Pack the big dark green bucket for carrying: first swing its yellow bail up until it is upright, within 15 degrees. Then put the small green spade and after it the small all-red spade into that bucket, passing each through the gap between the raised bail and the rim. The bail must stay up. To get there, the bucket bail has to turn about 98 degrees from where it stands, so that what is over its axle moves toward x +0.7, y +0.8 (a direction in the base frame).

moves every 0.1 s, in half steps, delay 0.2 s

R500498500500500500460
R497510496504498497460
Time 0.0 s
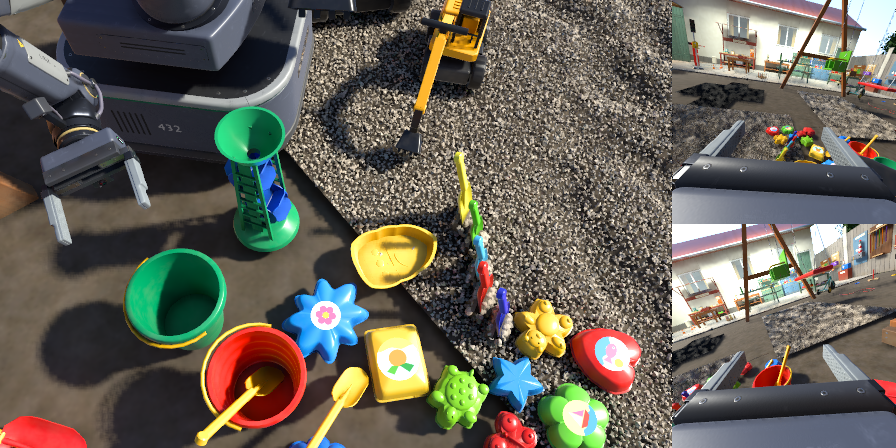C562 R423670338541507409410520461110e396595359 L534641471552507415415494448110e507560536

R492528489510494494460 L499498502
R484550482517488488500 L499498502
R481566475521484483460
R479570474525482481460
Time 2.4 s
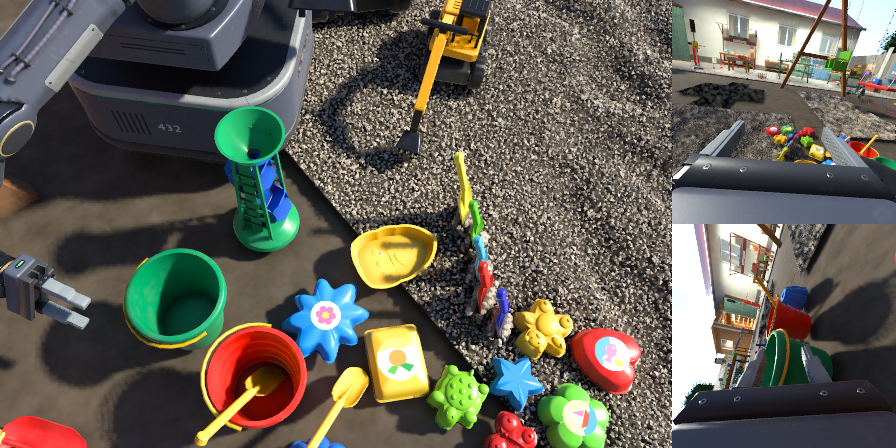C562 R400723323591521464468591472051e386647366 L534641471552507415415494448110e507560536

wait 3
R500496500
hold
hold
R503500499
R521506497
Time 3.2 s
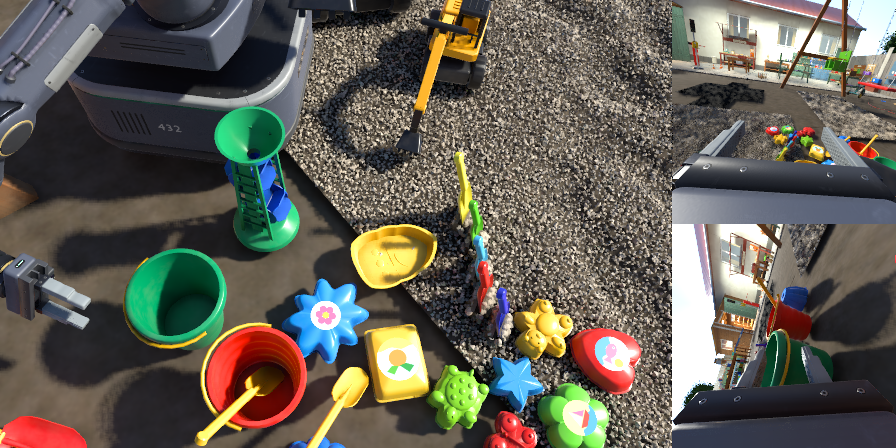C562 R400722323591521464468591472051e386646366 L534641471552507415415494448110e507560536

R545512495
R560516491
R566516487500498500500
R561512489
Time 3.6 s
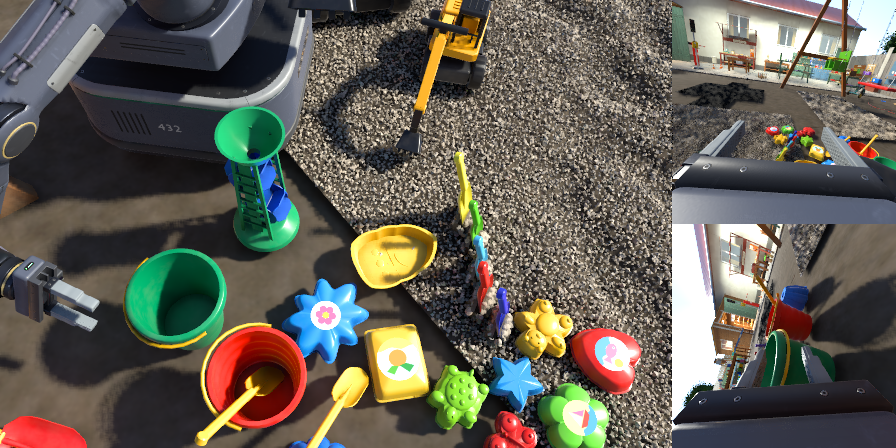C562 R405724322591521464468591472051e389646364 L534641471552507415415494448110e507560536

R546504491e529496481
R532496493
R522486495
R510480498498498504500
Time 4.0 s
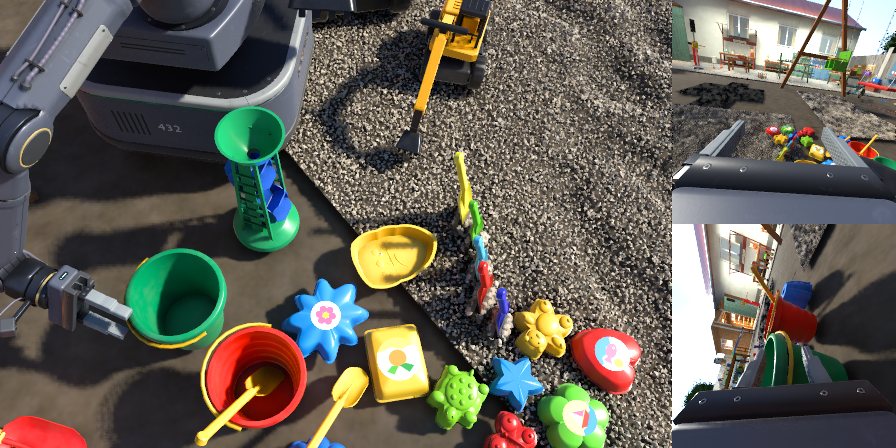C562 R417727320591521465468591472051e395645360 L534641471552507415415494448110e507560536

R504476500497496507500
R504468502492494512500
R506462505489490519500
R512458508487486527500
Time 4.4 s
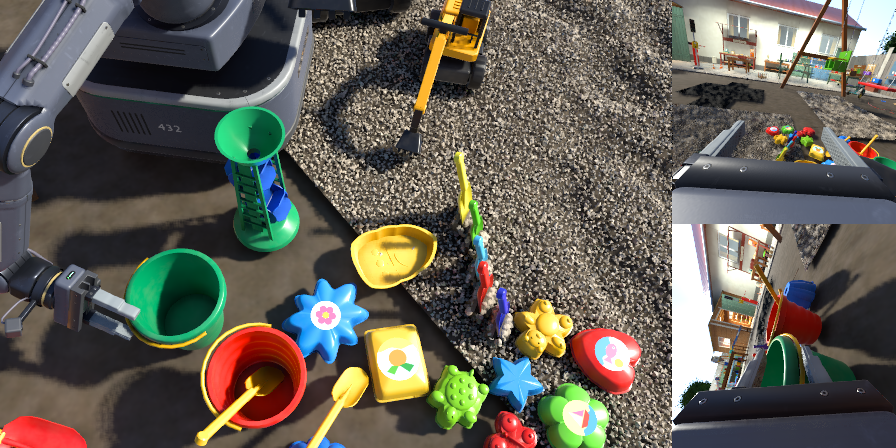C562 R420723319591523466466589471051e397640357 L534641471552507415415494448110e507560536

R518458513487486532500
R525460518487486532500
R530462521487486532500
R533466524488486534500
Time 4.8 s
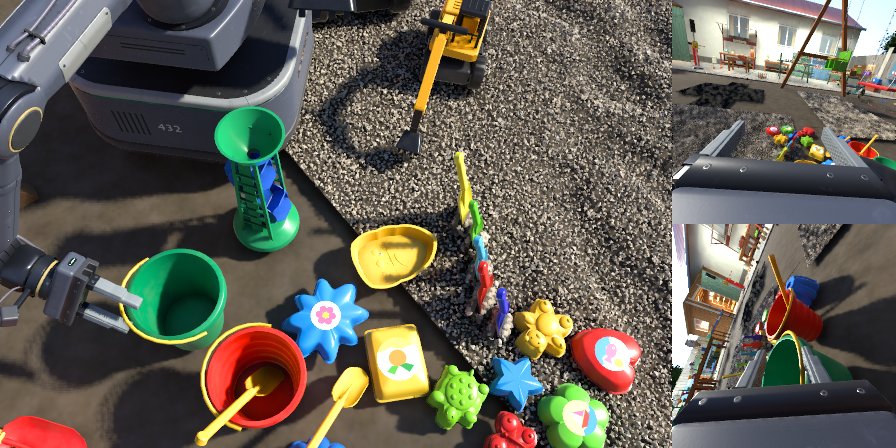C562 R423715321588538471453578459051e403623352 L534641471552507415415494448110e507560536

R534468527488488534500
R535474530488490534500
R536478531490490535500
R538484531491490533500
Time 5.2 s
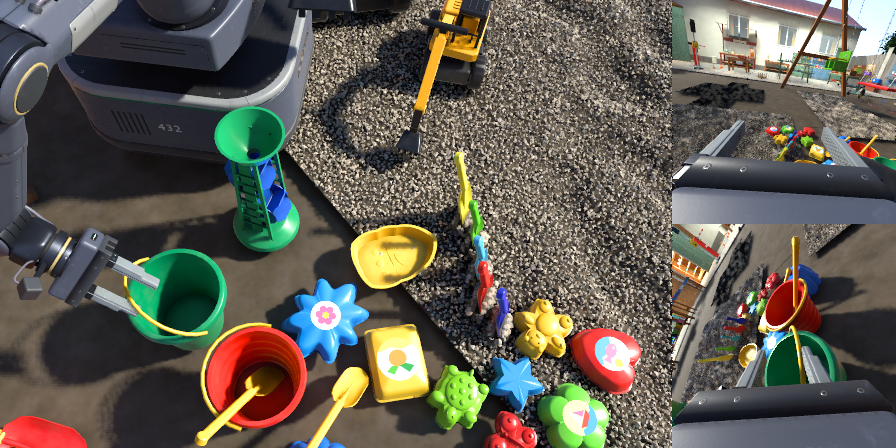C562 R430707326578557474440560447051e415603350 L534641471552507415415494448110e507560536

R536492531492492531500
R530496525493494528500
R520498518496496518500
R510500511498498508500
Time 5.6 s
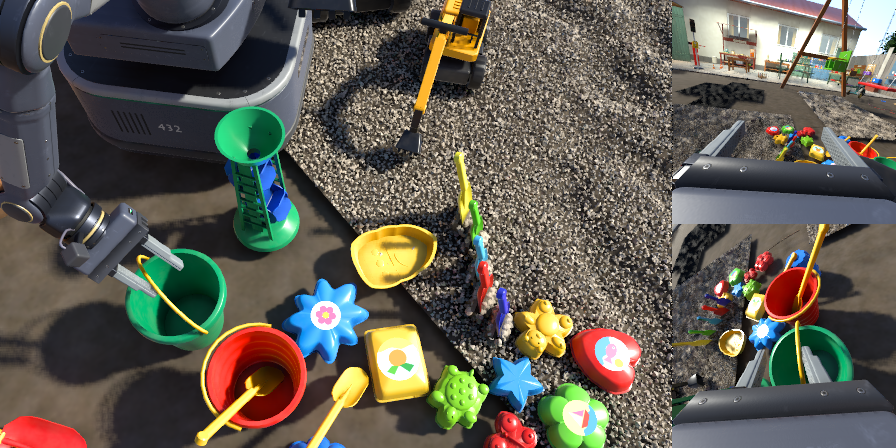C562 R438704333563573474431538439051e427588352 L534641471552507415415494448110e507560536

hold
R500498500
R500498500500500500500
hold
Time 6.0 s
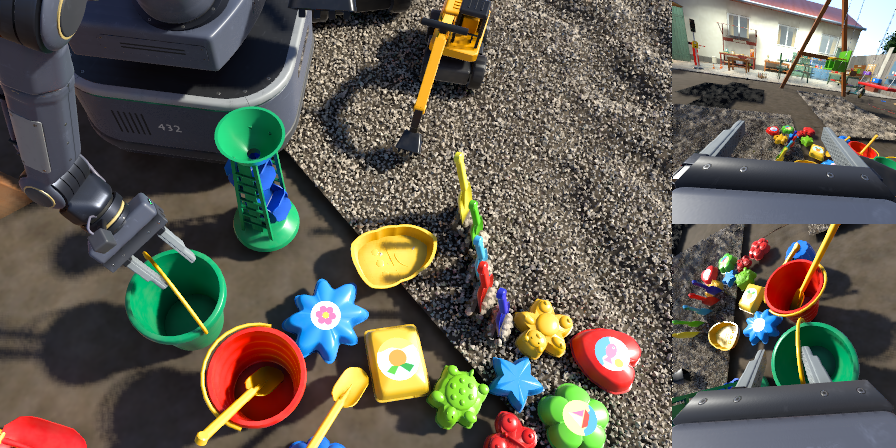C562 R441704335557578474429531437051e431584353 L534641471552507415415494448110e507560536

R498494499
R486482498
R474468499500500500489
R482448505
R503436512499498502500
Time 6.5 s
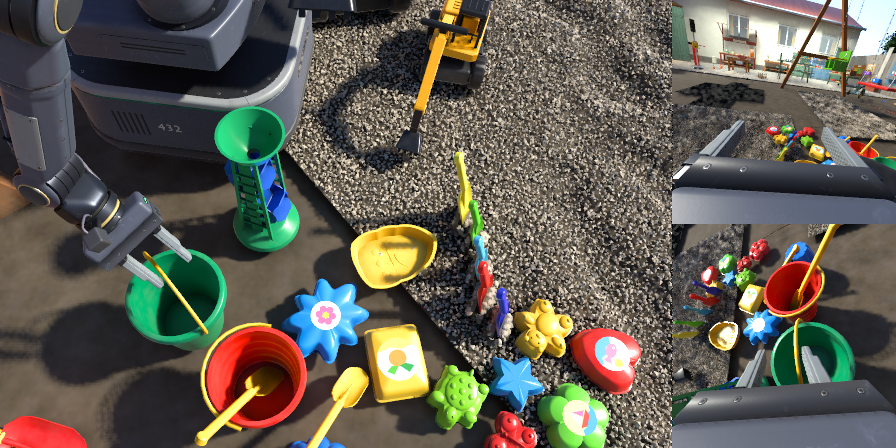C562 R439702335557578474428531437051e430583354 L535641471552507415415494448110e507560536

R543452516496494503500
R584480515498492504500
R603494516498492504500
R605496517497492505500
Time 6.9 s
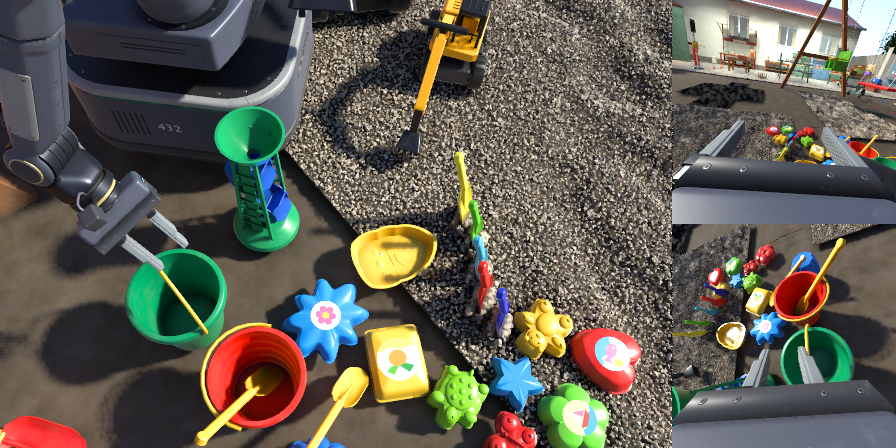C562 R444692337556579474430529435040e432572360 L535641471552507415415494448110e507560536

R602496518497492505500
R602496518497492505500
R601498517497492505500
R601500519498492504500
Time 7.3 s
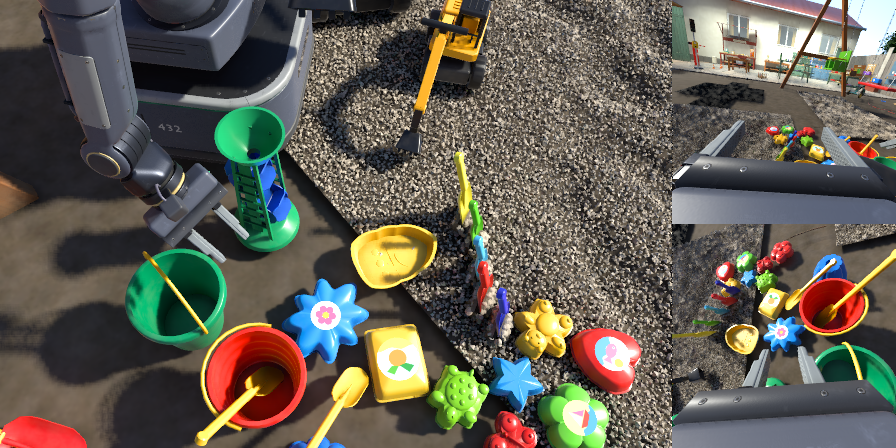C562 R467691341554581476433525430040e442567364 L535641471552507415415494448110e507560536

R602502522498492504500
R599506525499492506500
R597508528498492508500
R600512532498492508500
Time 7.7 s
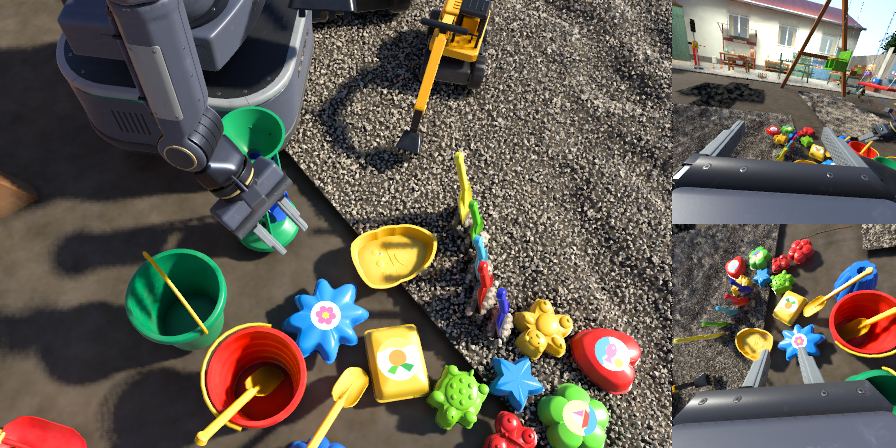C562 R489692345552582479436522426040e452566367 L535641471552507415415494448110e507560536

R596516535500492509500
R596518537500490509500
R592520539501490507500
R589524542502492510500
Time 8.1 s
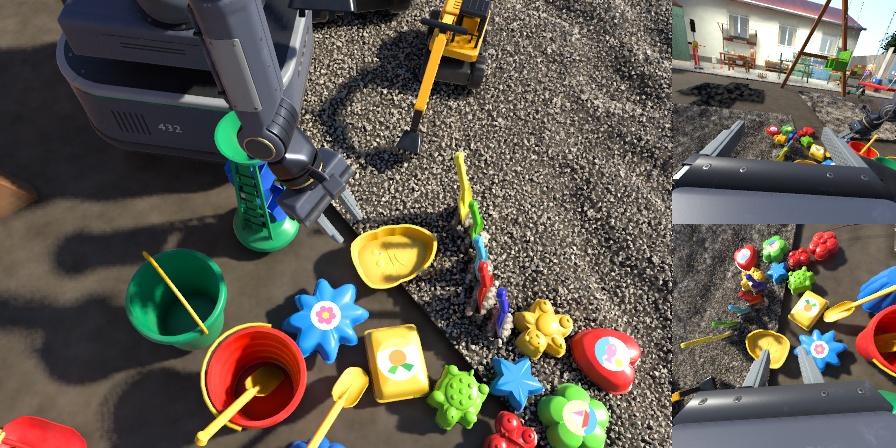C562 R511696352548586482440517422040e467568371 L535641471552507415415494448110e507560536

R586526543502492510500
R584528547502490510500
R586532552501490512500
R584532551501490512500
